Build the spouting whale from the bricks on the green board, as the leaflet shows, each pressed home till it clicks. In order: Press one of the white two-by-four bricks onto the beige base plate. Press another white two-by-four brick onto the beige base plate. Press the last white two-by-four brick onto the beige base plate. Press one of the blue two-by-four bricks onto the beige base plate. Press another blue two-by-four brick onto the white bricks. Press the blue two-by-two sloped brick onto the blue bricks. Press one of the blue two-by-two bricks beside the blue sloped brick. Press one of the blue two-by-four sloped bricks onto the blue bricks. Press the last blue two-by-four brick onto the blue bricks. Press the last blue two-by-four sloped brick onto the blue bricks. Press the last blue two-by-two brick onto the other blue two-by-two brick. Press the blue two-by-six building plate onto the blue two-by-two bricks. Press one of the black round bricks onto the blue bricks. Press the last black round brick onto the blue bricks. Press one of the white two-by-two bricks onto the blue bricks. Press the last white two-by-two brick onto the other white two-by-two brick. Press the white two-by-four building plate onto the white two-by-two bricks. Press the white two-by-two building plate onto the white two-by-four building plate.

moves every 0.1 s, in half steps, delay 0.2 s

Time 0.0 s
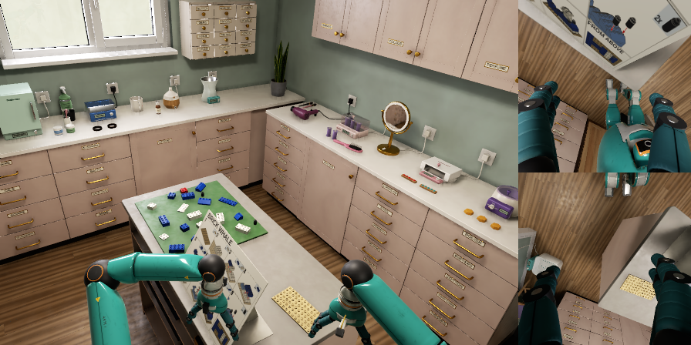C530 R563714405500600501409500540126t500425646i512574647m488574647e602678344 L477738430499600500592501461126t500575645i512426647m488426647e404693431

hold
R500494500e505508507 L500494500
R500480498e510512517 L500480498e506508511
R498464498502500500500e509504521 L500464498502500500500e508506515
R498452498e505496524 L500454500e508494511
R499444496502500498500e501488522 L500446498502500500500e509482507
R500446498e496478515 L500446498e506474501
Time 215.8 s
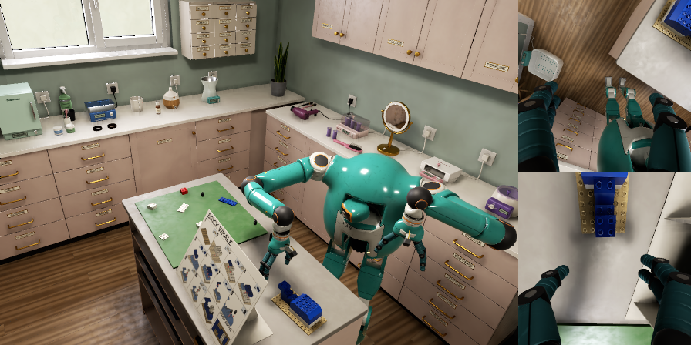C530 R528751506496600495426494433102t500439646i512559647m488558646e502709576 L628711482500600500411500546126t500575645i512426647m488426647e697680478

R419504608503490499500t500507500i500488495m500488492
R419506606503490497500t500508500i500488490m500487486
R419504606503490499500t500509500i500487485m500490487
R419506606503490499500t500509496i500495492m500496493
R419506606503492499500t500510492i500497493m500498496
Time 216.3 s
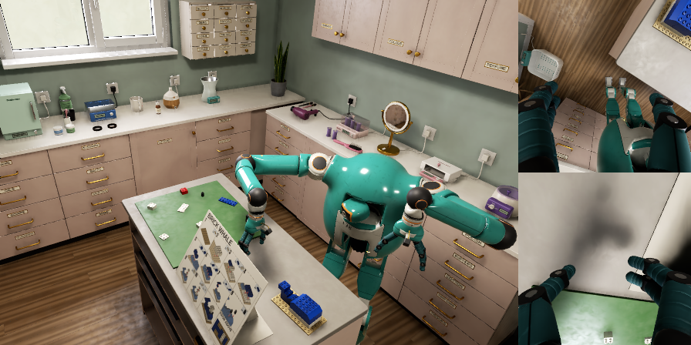C530 R503752538497600497433496426070t500450646i512538640m488535637e494700610 L628711482500600501411500546126t500575645i512426647m488426647e697680478

R419504606501492498500t500510489i500498497
R423504607501490498500t500509488
R427506613503490499500t500503494
R436506618502490501500t500502495
R452504623500490500500t500502497e555414532
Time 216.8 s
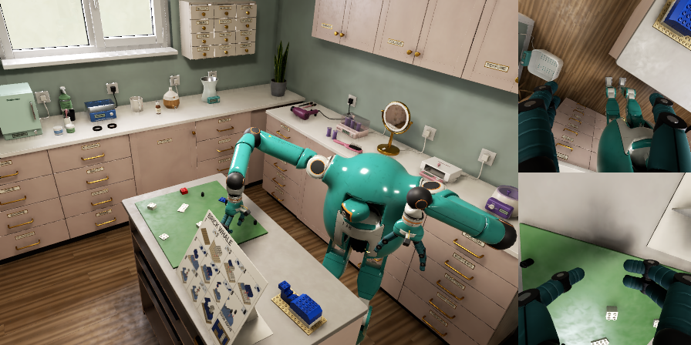C530 R484754564499600497439497420050t500464635i512532631m488531631e501680637 L628711482500600500411500546126t500575645i512426647m488426647e697680478

R462504629501490498500t500501502i500498499m500498500
R476504631503490499500t500500501i500500499m500500501
R486506634503490499500t500501499m500500501
R494506635503490499500i500501500m500501500
R498506636502490501500
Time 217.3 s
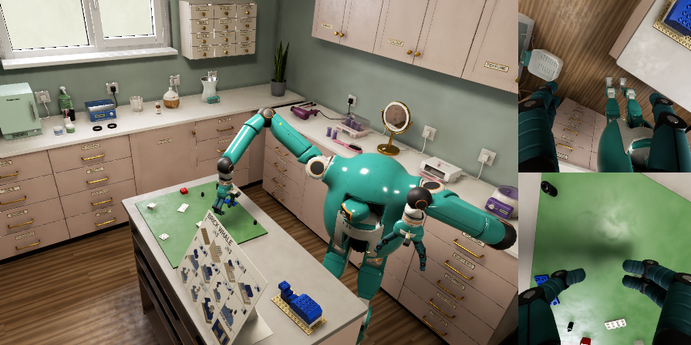C530 R472755598499600499447499415047t500466632i512531630m488531631e516658646 L628711482500600500411500546126t500575645i512426647m488426647e697680478

R499508632
R500514624
R501526595
R500534563
R500534532
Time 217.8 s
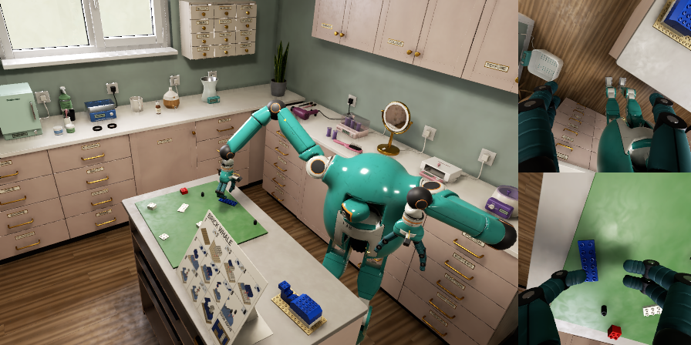C530 R472757633499600499452499412046t500468629i512531630m488531631e526651653 L628711482500600500411500546126t500575645i512426647m488426647e697680478

R501528511
R500516500
hold
hold
R500500500500498500500
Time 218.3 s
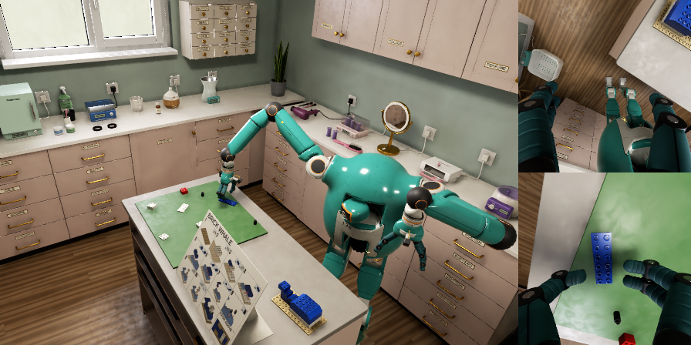C530 R472765642500600500452500412047t500468629i512531630m488532631e524654655 L628711482500600500411500546126t500575645i512426647m488426647e697680478

hold
hold
R500532500
R502560501
R500554500
R500530500
